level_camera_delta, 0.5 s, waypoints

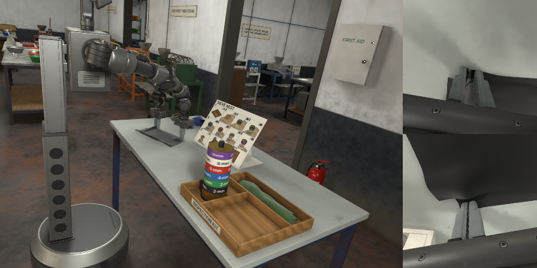R -49 640 1696, 0 100 0, -81 0 58, 1. L -229 640 1837, 0 100 0, 74 0 -67, 13. Base. Camera 654, 4 34 94, 99 -12 0

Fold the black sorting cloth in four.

R500502500500500500504 L503502496500500501494 B500500500
